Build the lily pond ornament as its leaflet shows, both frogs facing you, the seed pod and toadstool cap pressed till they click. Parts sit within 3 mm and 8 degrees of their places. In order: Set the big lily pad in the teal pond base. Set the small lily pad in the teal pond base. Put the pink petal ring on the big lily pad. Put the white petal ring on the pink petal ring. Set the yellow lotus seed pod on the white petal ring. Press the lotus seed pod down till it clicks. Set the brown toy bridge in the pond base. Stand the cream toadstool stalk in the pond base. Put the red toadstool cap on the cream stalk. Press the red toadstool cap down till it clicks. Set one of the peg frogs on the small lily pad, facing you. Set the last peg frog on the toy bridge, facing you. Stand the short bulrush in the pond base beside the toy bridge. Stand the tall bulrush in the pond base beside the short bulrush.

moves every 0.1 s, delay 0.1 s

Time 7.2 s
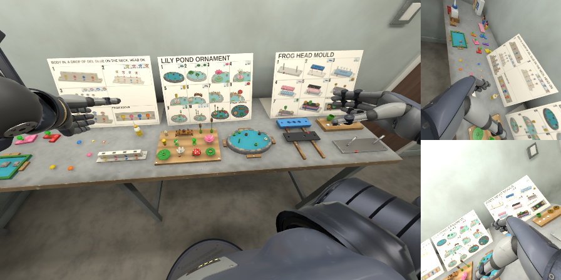C548 R576552328419536546548496588096t515488623i521606624m504606625r487607622l472604602e603614259 L425557333531550581591460489096t515512623i521394624m504394625r487393622l472396602e375561255 E475548

hold
R500497500 L500497500
R500490500e501490500 L500490500e500491500
R500482500e500482500 L500482500e500482500
R500477499e500477501 L500477499e500477500
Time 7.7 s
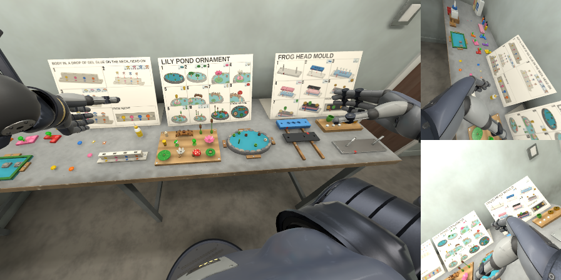C548 R576552328419536546548496588096t515488623i521606624m504606625r487607622l472604602e603613260 L425556333531550581591460489096t515512623i521394624m504394625r487393622l472396602e375560255 E475548

R500477499e501478501 L500477499e500478500
R500480500e499480499 L500480500e500480500
R500488501e496487497 L500488501e500486499
R500496500 L500496500
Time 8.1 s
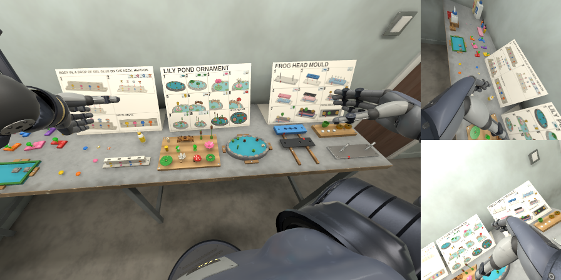C548 R576552328419536546548496588096t515488623i521606624m504606625r487607622l472604602e603614259 L425557333531550581591460489096t515512623i521394624m504394625r487393622l472396602e375561255 E475548

hold
hold
hold
hold
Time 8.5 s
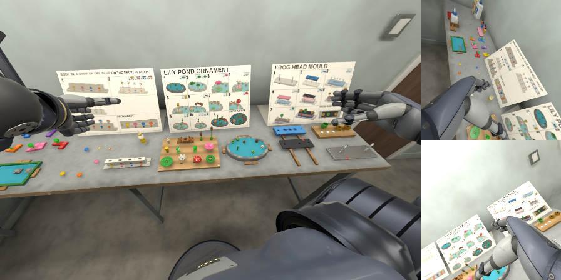C548 R576552327419536546548496588096t515488623i521606624m504606625r487607622l472604602e603614259 L425557333531550581591460489096t515512623i521394624m504394625r487393622l472396602e375561254 E475548

B497500499
B486500494
B470500488
B457501482
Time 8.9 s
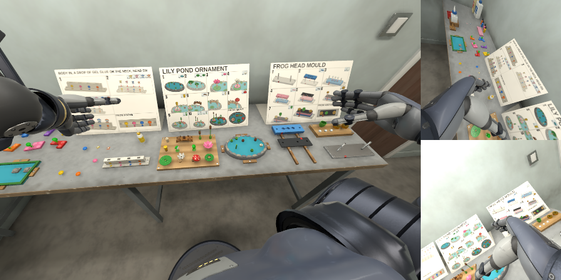C548 R576553327419537546548496588096t515488623i521606624m504606625r487607622l472604602e604614257 L425558333531550581591460490096t515512623i521394624m504394625r487393622l472396602e376561253 E475548

B449501478
B446501478
B450501481
B461501484
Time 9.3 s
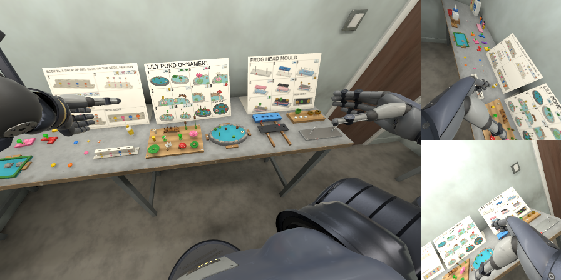C548 R576552328419536546548496588096t515488623i521606624m504606625r487607622l472604602e602614260 L425557333531550581591460489096t515512623i521394624m504394625r487393622l472396602e374561255 E475548

B475500490
B490500496
B499500493
B501500482
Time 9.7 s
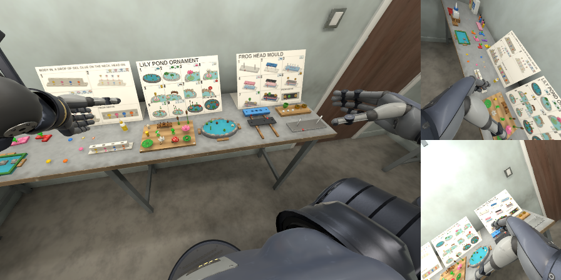C548 R576552328419536546548496588096t515488623i521606624m504606625r487607622l472604602e603614260 L425557333531550581591460489096t515512623i521394624m504394625r487393622l472396602e375561255 E475548

B501500469
L503498498 B500500457
R503500498 L503499500 B500500447
B500500439
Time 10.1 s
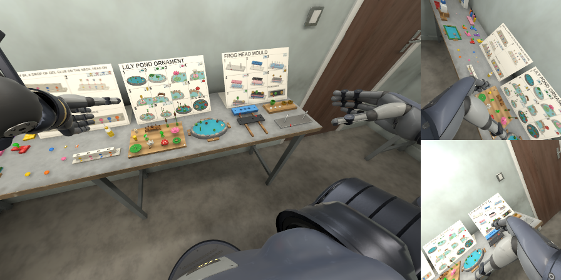C548 R576552327419536546548496588096t515488623i521606624m504606625r487607622l472604602e603614260 L425557333531550581591460489096t515512623i521394624m504394625r487393622l472396602e375561255 E475548

B500500433
B500500427
B500500423
B500500422
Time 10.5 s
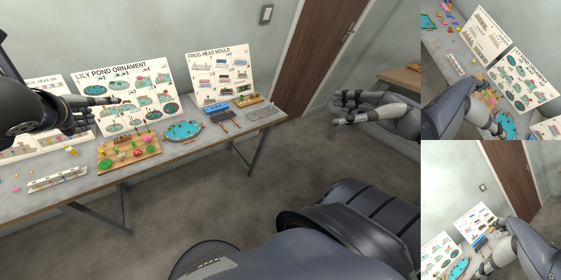C548 R576552327419536546548496588096t515488623i521606624m504606625r487607622l472604602e603614259 L425557333531550581591460489096t515512623i521394624m504394625r487393622l472396602e375561255 E475548

B500500422
L500500500 B500500424
B500500427
B500500433
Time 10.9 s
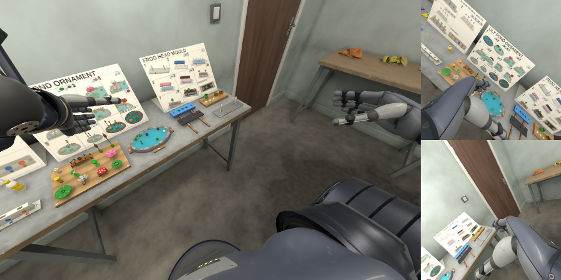C548 R576552327419536546548496588096t515488623i521606624m504606625r487607622l472604602e603614259 L426557333531550581591460489096t515512623i521394624m504394625r487393622l472396602e375561255 E475548

B500500440
L499500499 B500500449
B500500459
B500500471
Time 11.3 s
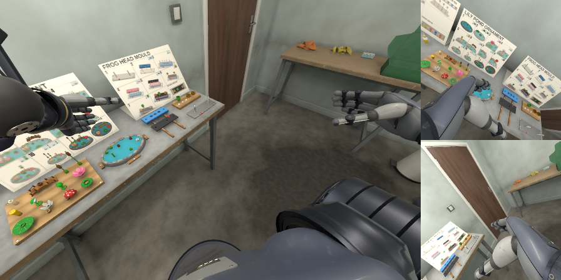C548 R576552327419536546548496588096t515488623i521606624m504606625r487607622l472604602e603614259 L425557333531550581591460489096t515512623i521394624m504394625r487393622l472396602e375561255 E475548

L499500499 B500500482
R499500500
R498499501 L498500499
hold
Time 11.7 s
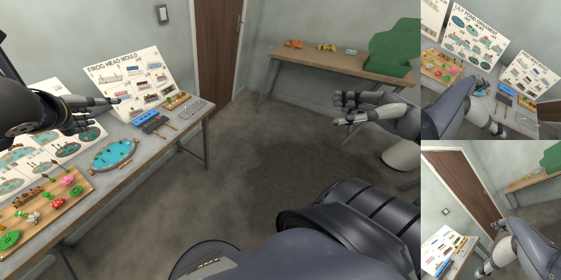C548 R576552328419536546548496588096t515488623i521606624m504606625r487607622l472604602e603614259 L425557333531550581591460490096t515512623i521394624m504394625r487393622l472396602e375561255 E475548

hold
hold
hold
E509499
E531497
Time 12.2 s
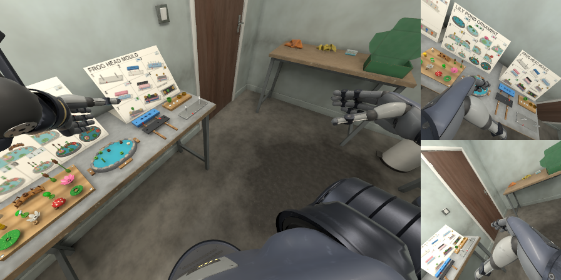C548 R577552327419536547549496587096t515488623i521606624m504606625r487607622l472604602e603614259 L426557333532550581591460489096t515512623i521394624m504394625r487393622l472396602e375561255 E475548

E564494
E597490
E623487
E638486
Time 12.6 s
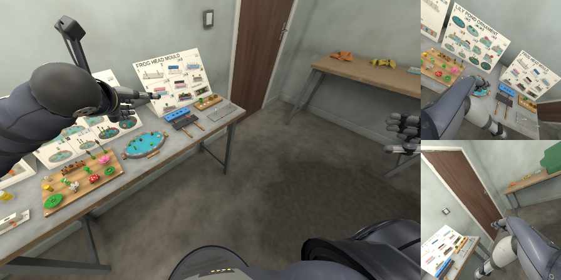C546 R604553294440536572576496565096t515488623i521606624m504606625r487607622l472604602e605614221 L464558352557550565582460458096t515512623i521394624m504394625r487393622l472396602e390562296 E495546

E640486
E628487
E604489
E569493
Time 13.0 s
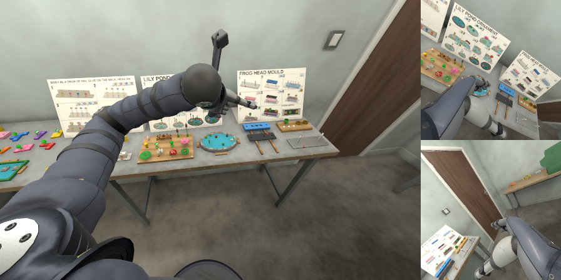C542 R621554228488536592599496515096t515488623i521606624m504606625r487607622l472604602e582615165 L534559351583550524547460421096t515512623i521394624m504394625r487393622l472396602e441563344 E528543

hold
hold
hold
hold
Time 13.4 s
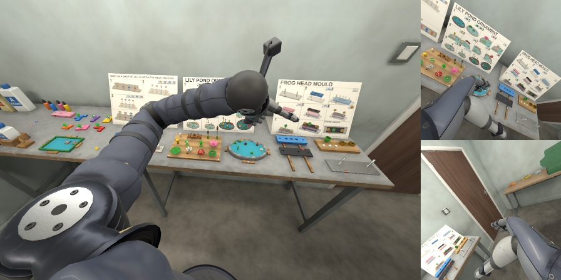C542 R619554212500536593600496502096t515488623i521606624m504606625r487607622l472604602e573616155 L548559346586550513536460416096t515512623i521394624m504394625r487393622l472396602e455563350 E535542

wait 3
Lm500502500
Li498500500m500519499r500511501l500502501
Li496500500m500544485r500542494l502524507
Li495500500m501555462r502563467l506554496
Lm502540457r503550448l507560468
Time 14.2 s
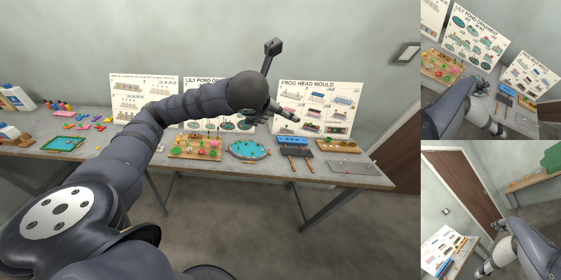C542 R619554212500536593600496502096t515488623i521606624m504606625r487607622l472604602e573616155 L548559346586550513536460416085t515512623i518395624m504429617r487424620l473412608e455563350 E535542

Li498500500m502516470l505537455
Ll501510465
Lm500501494l500500486
Lt500499500i500501500m500500495r500499495l500499494
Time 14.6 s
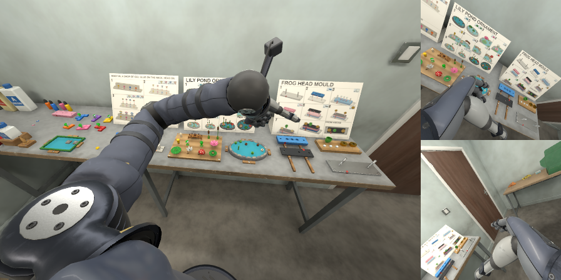C542 R619554212500536593600496502096t515488623i521606624m504606625r487607622l472604602e573616155 L548559346586550513536460416072t515512623i515395624m506456579r490461571l479462566e455563350 E535542

R501501503501499502500 L493502502t500491501i500509501
R504502507504496504500 L484506506500500501500t500486501i500512501
R506504513506493507500 L472511511500499504500t500485501i500515501
R508505518508491510500 L462514514500499508500t500497501i500504501
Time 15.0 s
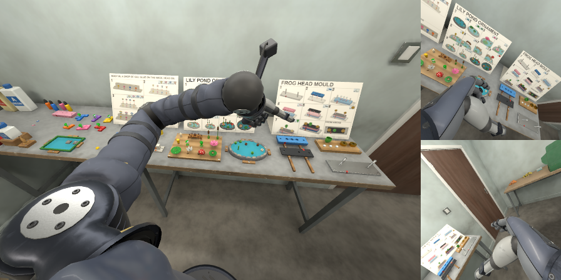C542 R620555215494533594600500506096t515488623i521606624m504606625r487607622l472604602e574616156 L544561347585551514537461416055t515501624i515406625m506456574r490460566l479461560e448564350 E535542

R508506521509490512500 L457515516500499510500t500486500i500515500m500501499r500500498l500500499
R508506523509489513500 L456517517500498510500t500496500i500504500m500501500r499500500l501500500e454497490
R508506524508489513500 L456517517500498510500t500499499r500500501
R508506526507489513500 L455518517500498510500t500502500m500500501r500500501
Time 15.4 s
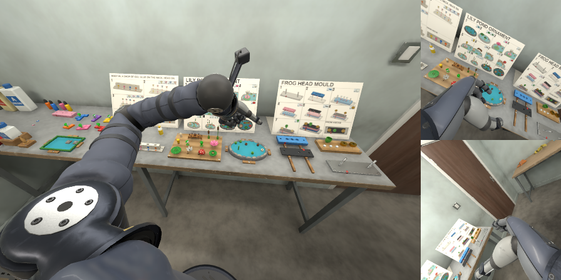C542 R623557224474518595596516523096t515488623i521606624m504606625r487607622l472604602e577617159 L525568354577562516544467417039t515491625i515417626m506457574r490460566l479461559e428564346 E535542

R507506528506489513500 L455518517500498510500
R505506530505488513500 L456518517500498510500
R504506532505488513500 L456518517500498511500
R503506533504488513500 L456519516500499511500
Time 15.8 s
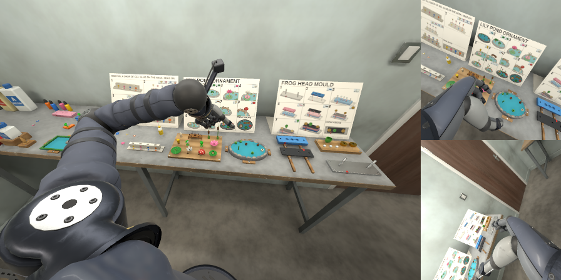C542 R624559236456503590585531541096t515488623i521606624m504606625r487607622l472604602e583616161 L505577362566573518551474418042t515493625i515414626m506457574r490460566l479461560e409562336 E535542

R501505535503487513500 L457520516500499510500
R499505537502487513500 L457520516500498510500
R497505538501487513500 L457521517500498510500
R496505539500487513500 L458523517500498510500
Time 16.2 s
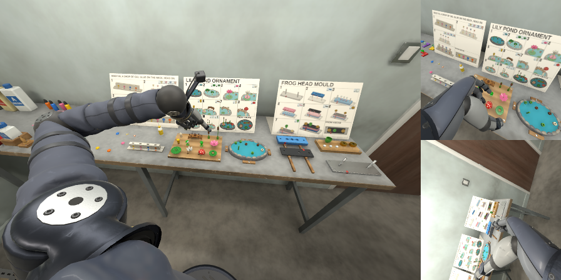C542 R624561252440488579568545558096t515488623i521606624m504606625r487607622l472604602e592613166 L486586369554582519556482419042t515493625i515414626m506457574r490460566l479461560e395557324 E535542

R493505541499487512500 L459525516501498510500
R491506542497487512500 L460527515501498510500
R489506543496486512500 L462530514500498511500
R486506544495486511500 L466534513500498511500
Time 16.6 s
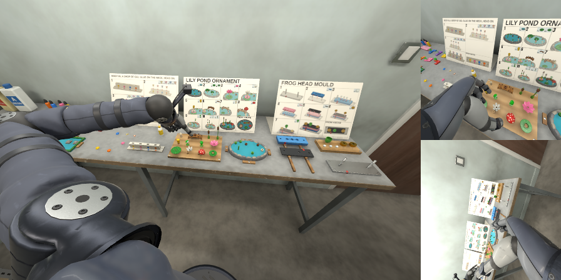C542 R620563269428477565545557569096t515488623i521606624m504606625r487607622l472604602e602608173 L468597376540589521560491421042t515493625i515414626m506457574r490460566l479461560e388551316 E535542

R483507544493487510500 L473537511500498509500
R481508544492487510500 L480539508500498508500
R479509543491487509500e518495539 L487535505501499506500
R477510542489487508500 L494528502
